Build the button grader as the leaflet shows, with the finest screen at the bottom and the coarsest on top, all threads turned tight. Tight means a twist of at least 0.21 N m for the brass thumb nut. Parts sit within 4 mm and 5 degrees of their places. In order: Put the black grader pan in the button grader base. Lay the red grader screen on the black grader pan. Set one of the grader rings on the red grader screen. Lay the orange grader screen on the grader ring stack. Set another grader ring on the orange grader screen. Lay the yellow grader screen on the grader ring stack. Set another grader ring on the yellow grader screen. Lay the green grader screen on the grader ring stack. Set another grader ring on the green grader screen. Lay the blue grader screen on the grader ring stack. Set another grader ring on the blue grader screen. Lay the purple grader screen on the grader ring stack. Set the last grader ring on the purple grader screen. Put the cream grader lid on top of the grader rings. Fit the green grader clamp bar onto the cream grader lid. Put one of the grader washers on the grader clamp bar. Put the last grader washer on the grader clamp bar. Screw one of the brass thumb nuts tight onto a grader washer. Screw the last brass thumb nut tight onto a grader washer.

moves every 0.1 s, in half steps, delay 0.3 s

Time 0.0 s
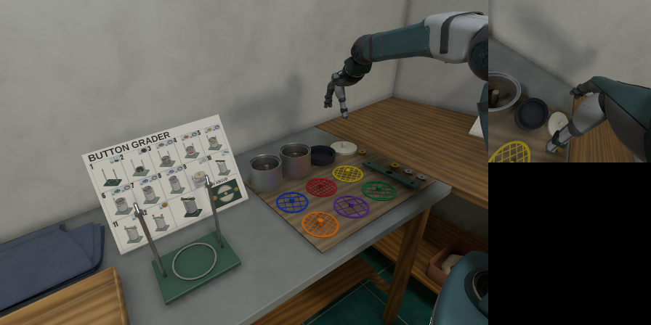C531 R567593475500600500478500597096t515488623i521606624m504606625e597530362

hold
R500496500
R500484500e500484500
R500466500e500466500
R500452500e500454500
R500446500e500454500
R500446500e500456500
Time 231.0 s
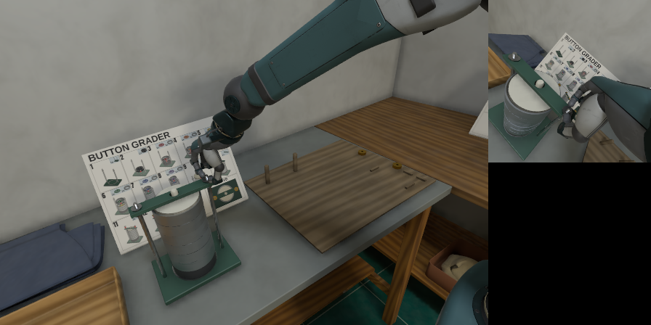C531 R467589380489599490434500575010t517529607i519562608m506545563e559500318

Rt500501499i499501499m500500506
R500488500m500500505
R501468502
R509452505m500500502
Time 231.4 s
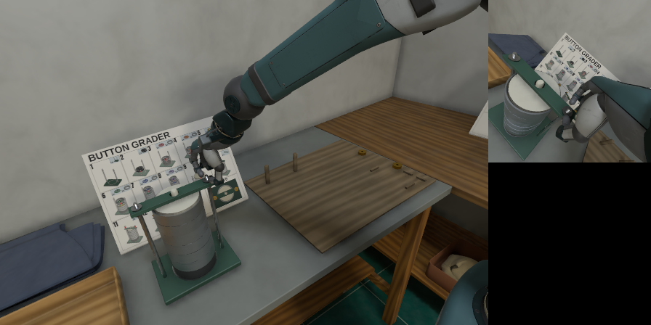C531 R467589380489599490434500575017t517525607i518569608m506544570e559500318

R520446515500504500500
R531452523500508500500m500500501
R532466527500508500500
R524482520500506500500
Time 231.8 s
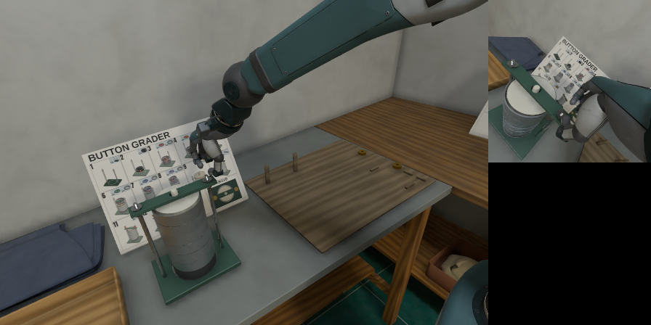C531 R468582380489599490434500575016t517525606i517569607m506544574e560500316

R511492510
R503498503
hold
hold
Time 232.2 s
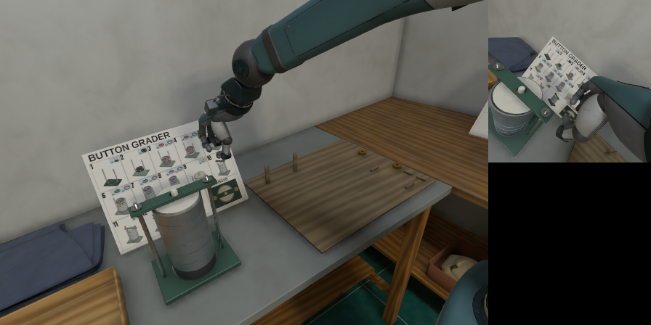C531 R473576385488599491438500578016t517525606i517569607m506544574e564498315

Rt500500501i500501502
Rt501494509i500508511m499501512
Rt501482517i502522518m498513534
Rt501471516i502531513m499543547
Rt499470507i505526504m501557536
Rt498481500i506514499m502548516
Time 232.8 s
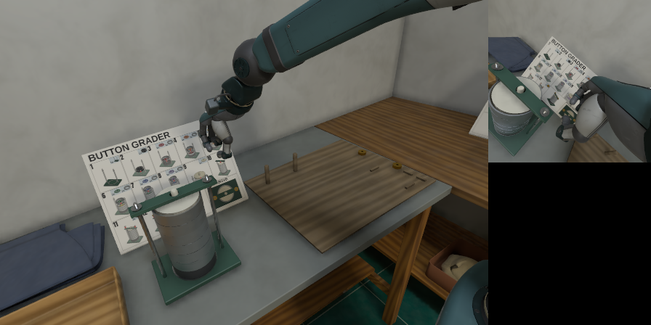C531 R473576385488599491438500578019t517524609i517571612m506543577e565498315

Rt497491498m502523501
Rt498496499m501510500
Rm500504500
R503498503t500512501i500490501m500491500
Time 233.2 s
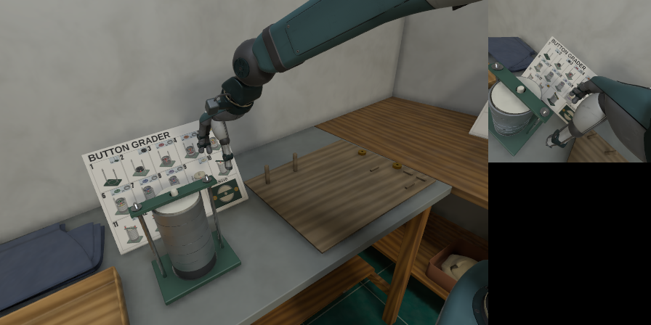C531 R473576385488599491438500578094t517492624i521604624m506597626e565498315

R510486508500502500500t500517501i500485501m500488500
R524476518500504500500t500515501i500486501m500488500
R548480537502510499500t500512500i500488500m500488500
R572494555501514497500t500514500i500488500m500488500
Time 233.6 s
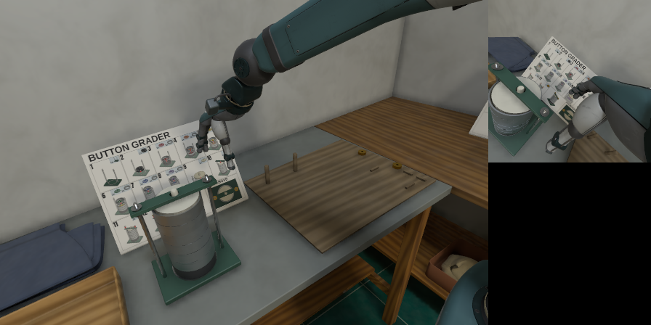C531 R474576385488599491438500578096t515491624i524603625m507603625e565498315

R586508566501518497500t500513500i500489500m500488500
R590516571501520497500t500510500i500489500m500488500
R593524574503520497500t500501500i500499500m500499500
R593528574503520497500t500505499i500497499m500497499
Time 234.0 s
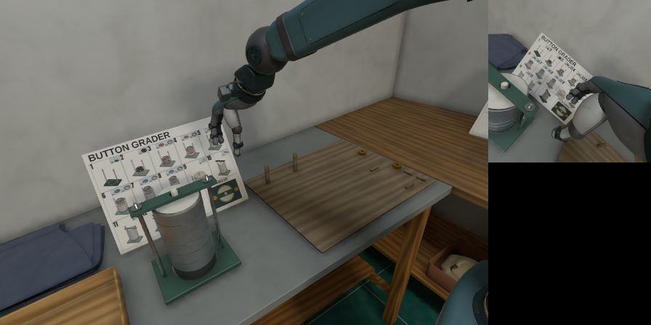C531 R482572392488599492443500582061t515510624i524584626m507586625e568497314

R593530574503520497500t500499500i500498500m500499500
R593532572503518497500t500503500i500495500m500495500
R594534571502518495500t500500501i500498500
R594536571500518496500t500504500i500499500m500499500
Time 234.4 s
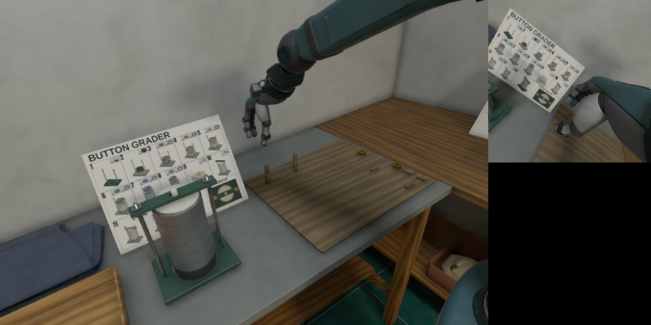C531 R500577406489599495456500590045t515518624i524577625m507579625e571497317

R593536572501518497500t499500500m500499500
R592538570501518497500t500499500
R592536570503518497500t500499500
R593536572503516497500
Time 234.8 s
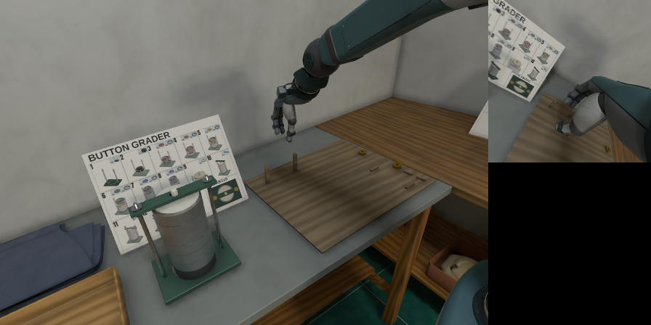C531 R519584421491600497468500595039t515520625i524573625m507574625e572499323

R592538570503516497500
R592540570501516497500
R591540568501516497500
R591540568500514496500
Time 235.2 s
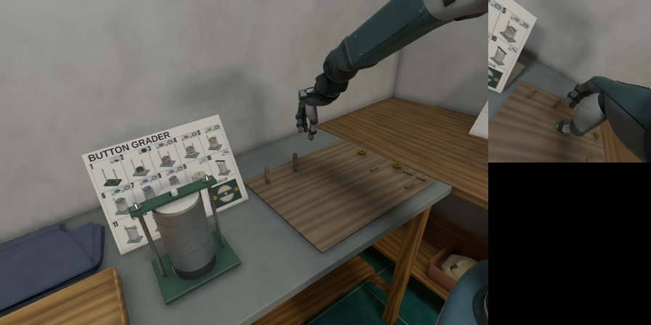C531 R537591435493600499480500598039t515520624i524574625m506574625e573502332

R591542568500512496500
R591544568501512497500
R588544567503512497500
R587544565503512497500
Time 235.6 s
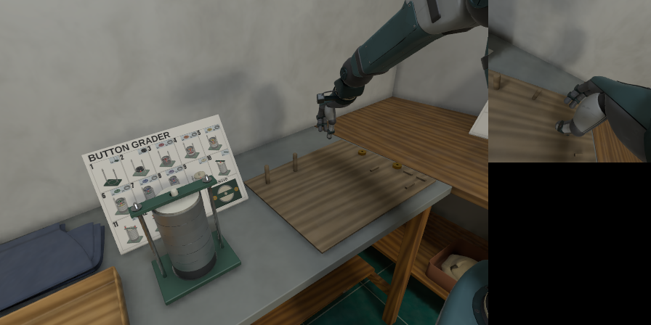C531 R555600450495600499491500600039t515520624i524574625m506574625e576508344

R587548565501510497500
R585550565501510497500
R583554565501510497500
R579558561501508497500
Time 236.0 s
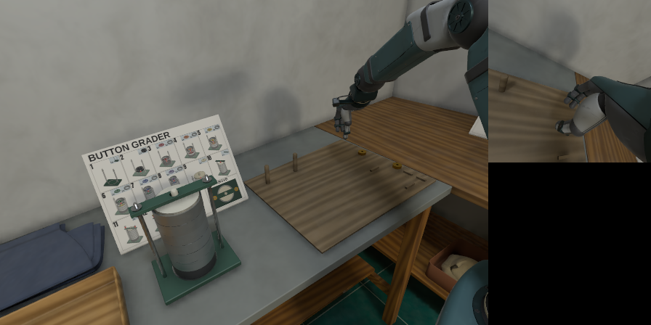C531 R573609464497600500500500600039t515520624i524574625m506574625e581517356

R570564552501506497500
R555564543501504497500
R533554524
R513542509502502499500
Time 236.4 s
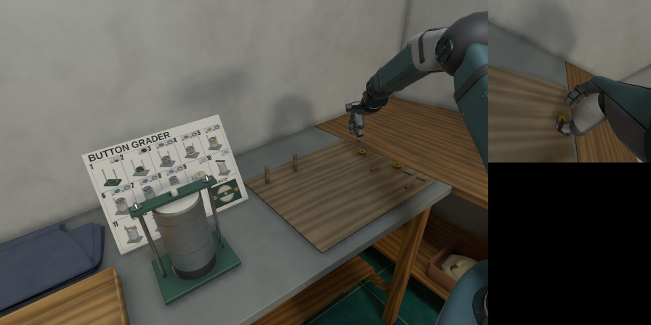C531 R589620477499600499507501600039t515520624i524574625m506574625e588530368

R503522501
R500510500
hold
hold
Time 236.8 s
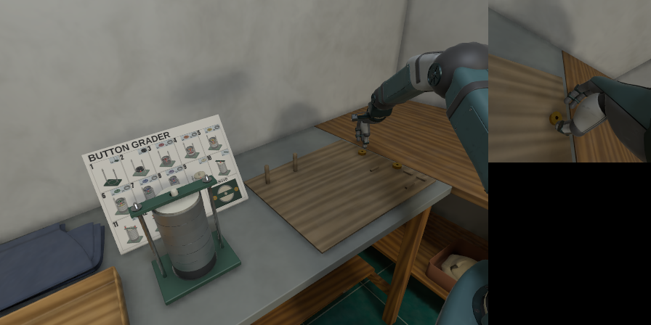C531 R597631483500600500509500600039t515520624i524573625m506574625e591541374

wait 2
R500502500
R501510502
R501522502
R501530502
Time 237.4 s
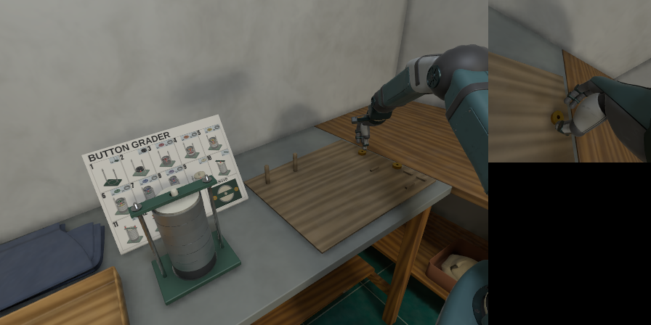C531 R597633483500600500509500600039t515520624i524573625m506574625e591542375

R500532500t500501500
R500530500t500505500i500498500m500498500
R500524500t500502500
R500514500t500505499i500497499m500497499
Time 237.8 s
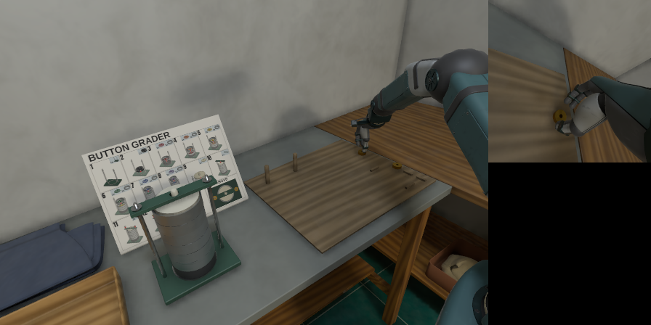C531 R597637483500600500509500600039t515520624i524573625m506574625e591544376

Rt500499500i500499500m500499500
hold
R500500500t500503500i500497500m500496500
Ri500496500
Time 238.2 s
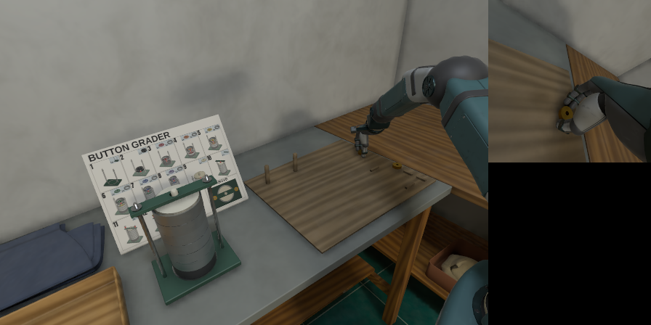C531 R597642483500600500509500600033t515524624i524571625m506572625e591547377

Rt500505500i500495500m500495500
Rt500504500i500496500m500496500
Rt500499500i500496500m500501500
Ri500495500
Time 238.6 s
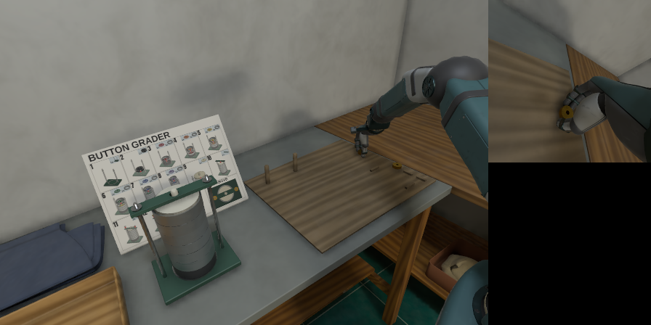C531 R597642483500600500509500600027t515526624i524568625m506568625e591547377

Rt500504499i500499500m500498500
Rt501510498i500499499m500495499
hold
Rt500507499i499498499m500497499
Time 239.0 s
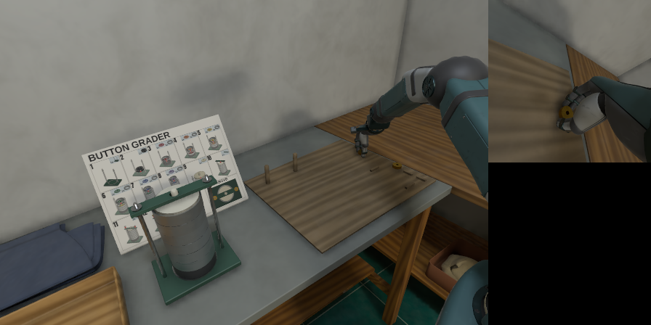C531 R597642483500600500509500600026t515525624i524564626m506568625e591547377

Rt500508498i499497499
Rt500509498i499496499m500495498
hold
hold
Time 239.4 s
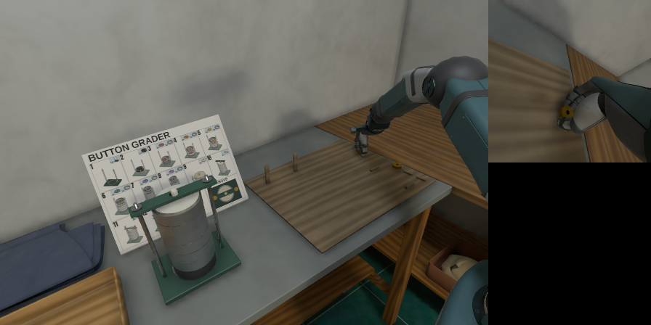C531 R597642483500600500509500600024t516528624i524565625m507567625e591547377

R499480498t501510498
R496458495i500496499
R477434484500496500500
R457426469500494500500i499495499m499494498
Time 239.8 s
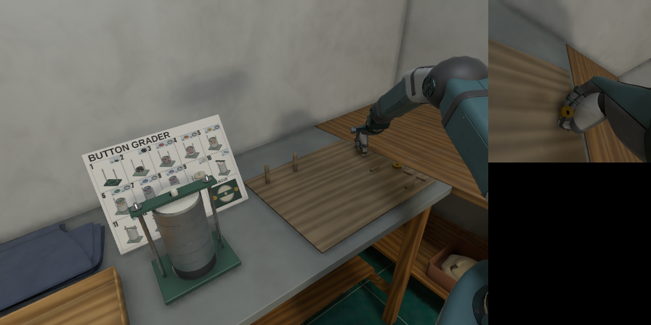C531 R597642483500600500509500600023t515528624i524565625m507567625e591547377

R440424455500490500500t500511497
R429432447500488500500t500512497i499494499m499493498
R420440442498488501500
R417446439498488501500
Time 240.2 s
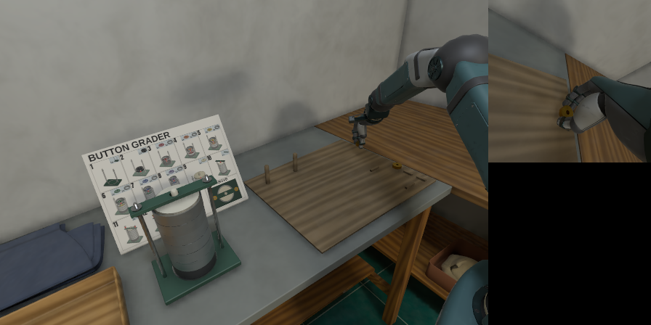C531 R592628479500600501506499600023t516528624i524565625m506567625e589537372

R414450438498486501500
R414452438498484501500
R412456437498484501500
R412458437498484501500
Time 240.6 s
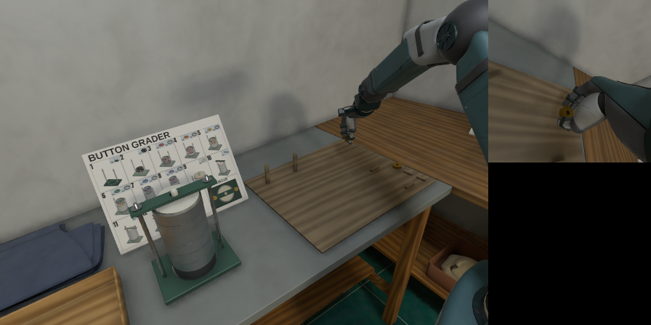C531 R576616467500600501498499600023t515528624i524565625m506566625e583522362

R409460436500482500500
R409460436500482500500
R408462434498482501500
R408464434498482501500
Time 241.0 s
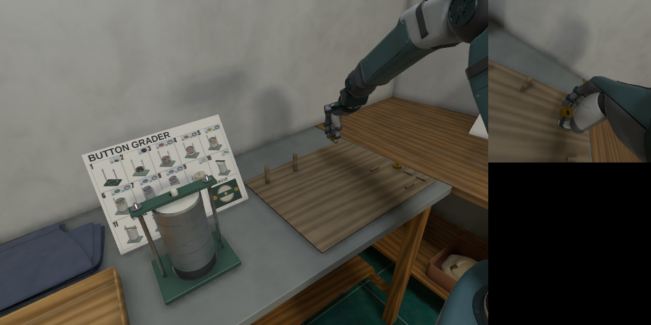C531 R558607454500600500486500599023t515528624i524564625m506566625e577512351

R408464434498480501500
R408464434498480501500
R408466434498480501500
R408468434500478500500
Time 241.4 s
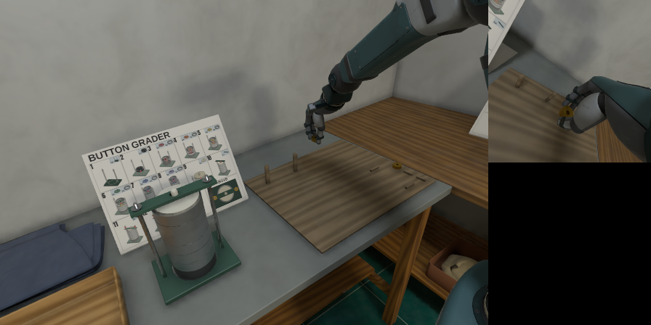C531 R540599440500600501473499596023t515528624i524564625m506566625e573506340

R408468434500478500500
R407466433498478501500
R406468433498478501500
R407468433500478500500
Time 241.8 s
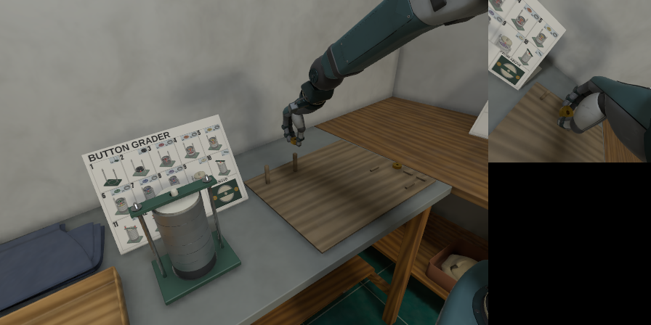C531 R523592427500600501459500591023t515528624i524564625m506566625e570502330

R407470433500478500500
R407468431498478501500
R405470432498478501500
R407470431500478500500
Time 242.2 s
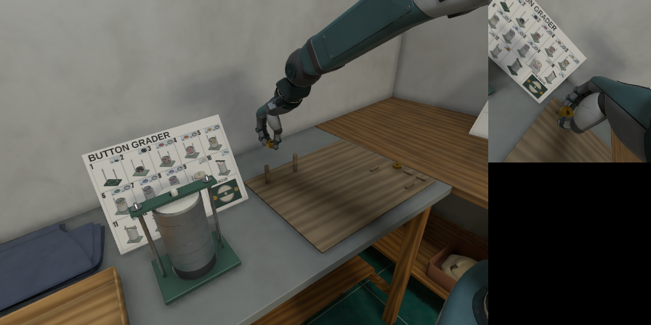C531 R504586413500600500445500583023t515528624i524564625m506566625e568500323

R407472431500478500500
R407472431500478500500
R407474431500478500500
R407474431501478502500
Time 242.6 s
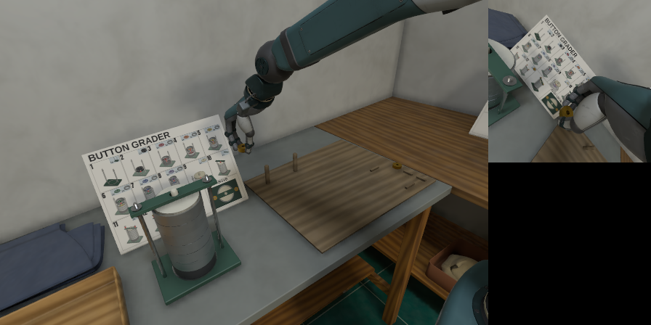C531 R486579399500600500432500573023t515528624i524564625m506566625e565499319

R407476431501480502500
R407476428498480501500
R407478428498480501500
R407480431500480500500
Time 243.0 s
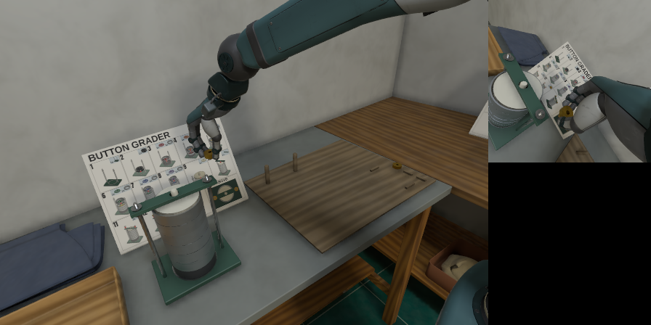C531 R467574386500600501421500561023t515528624i524564625m506566625e560500318

R407486431500480500500
R408492430500482500500
R421502437501484502500
R437512450501488502500
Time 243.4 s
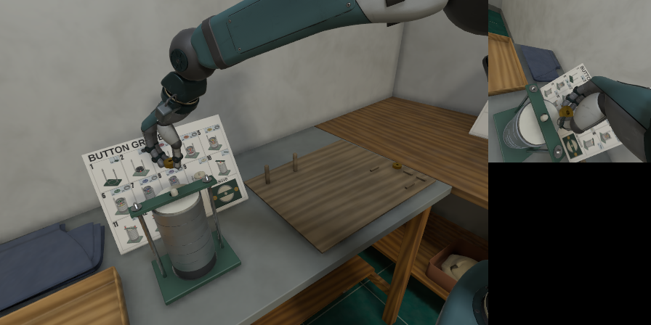C531 R448570372501600500413500549023t515528624i524564625m506566625e552503317

R462522469
R482524484498498501500
R495518494
R498508496
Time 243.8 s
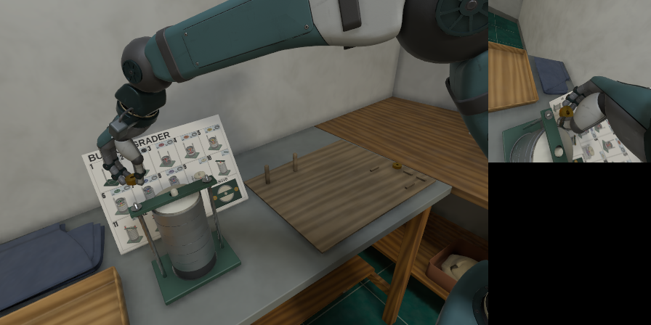C531 R433571361500600500408500540023t515528624i524564625m506566625e543507317

hold
hold
hold
hold
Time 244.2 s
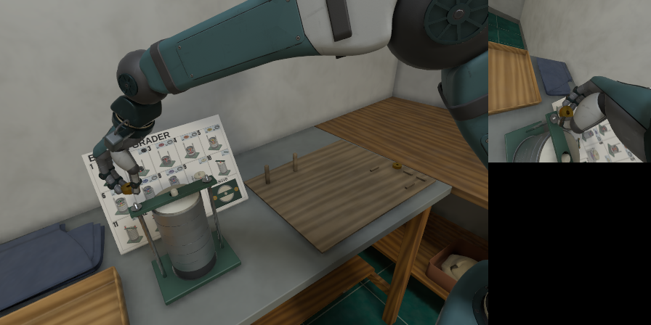C531 R432574359500600500408500540023t515528624i524564625m506566625e540508317

hold
R501498502
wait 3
R500502500
R500506500
R500510500
R500512500
R500512500
R500512500
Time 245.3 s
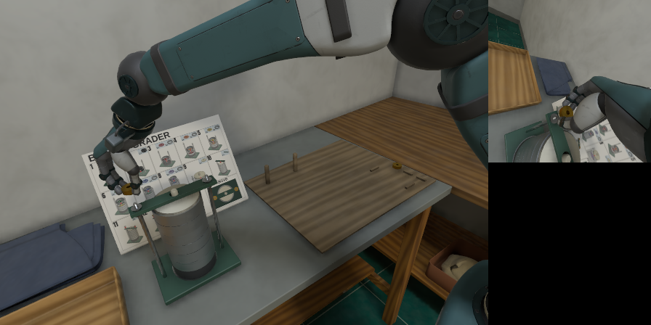C531 R432575359500600500408500540023t515528624i524564625m506566625e540509317

R500512500
R500512500
R502512499
R503512501
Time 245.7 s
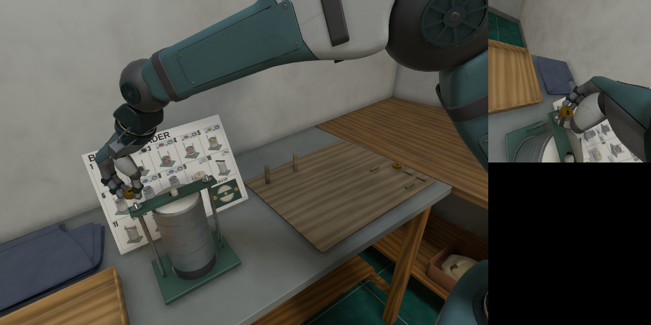C531 R432577359500600500408500540023t515528624i524564625m506566625e540509317

R501510502
R500510500t499512497i499494498m501494498
R500512500
R500512500
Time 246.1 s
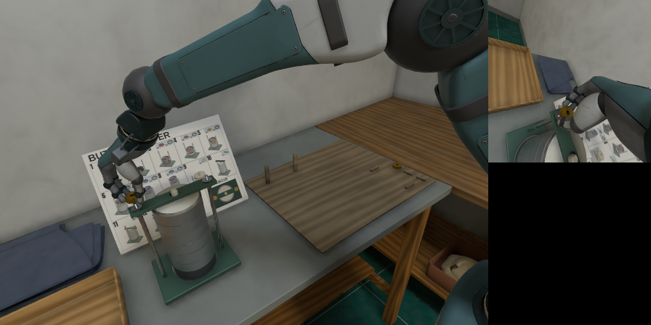C531 R432580359500600500408500540023t515528624i524564625m506566625e540509317

R501510502
hold
R501500502
R502500504
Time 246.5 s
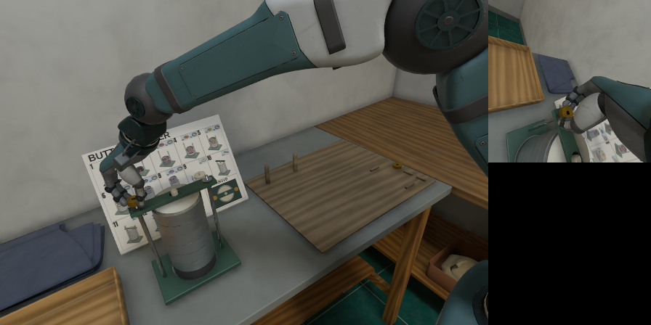C531 R432582359500600500408500540023t514528624i524564625m507566625e539509318

Rt501512497i499495499
Rt500506499i499498499m500497499
R500498504t499500500i500501500m500501500
R502498510t500498500i500502500m500502500
R505498520500502500500t500496500i500504500m500504500
R502498528500504500500m500503500
R493500532500504500500
